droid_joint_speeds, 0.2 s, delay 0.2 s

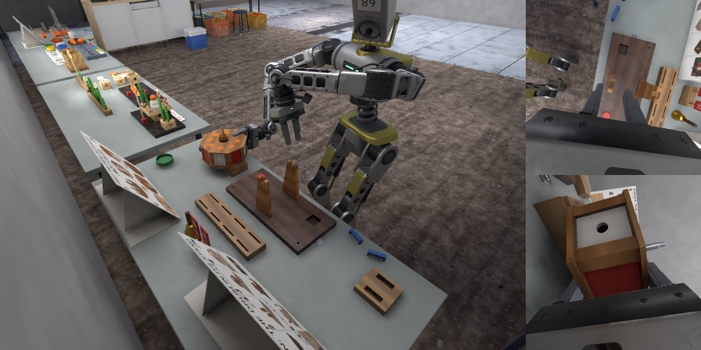R joints 64 39 -122 86 -57 -64 -125, 564 -187 82, 97 24 0, 0 0 100, 84. L joints 109 26 -106 85 101 -103 -20, 472 176 284, -9 33 -94, 97 26 0, 36. Torso joints 442. Base. Camera 906 890 800, -32 -71 -63, -91 42 -1

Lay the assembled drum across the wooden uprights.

[0.25, 0.24, 0.07, 0.46, 0.19, 0.11, -0.30, 0.60, -0.01, -0.02, -0.01, -0.04, -0.01, 0.00, -0.02, 0.68, 0.001, 0.000, 0.000, 0.00]
